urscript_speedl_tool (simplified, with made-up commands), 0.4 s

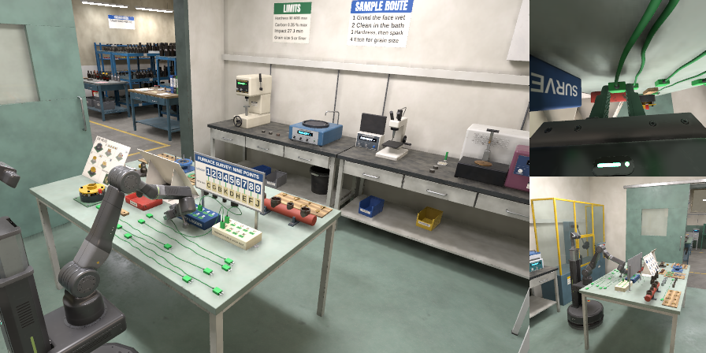R -496 914 1683, -61 58 54, -66 0 -75, 24. Base. Camera 948, 1 36 93, 100 -4 0

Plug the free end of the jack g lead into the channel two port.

speedl(in_tool([-0.072, -0.049, -0.093, -0.13, 0.48, -0.72]), a=5)
rq_move(255)
set_base([0.000, 0.000, 0.000])
